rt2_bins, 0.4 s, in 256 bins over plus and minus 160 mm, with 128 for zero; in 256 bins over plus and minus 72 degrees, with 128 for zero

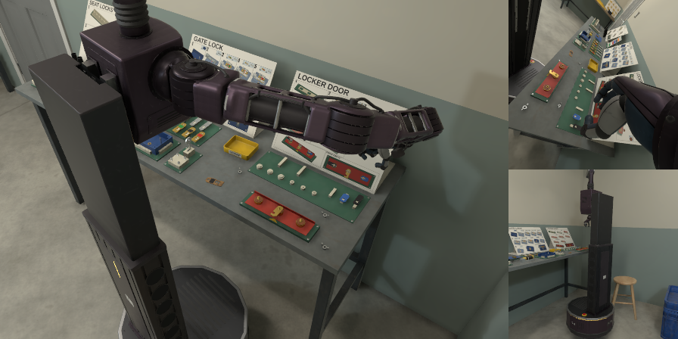R 433 -400 1083, 0 0 -100, 3 100 0, 16, tips 14 19 91, 14 59 91, 5 37 62, -8 34 55, -18 33 50. Base. Camera -342 -755 1803, 51 52 -68, 72 -70 0

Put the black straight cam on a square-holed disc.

0 130 127 127 128 128 128 204 128 128 128 128 128 128 128 128 128 128 128 128 128 128 128 148 110 144
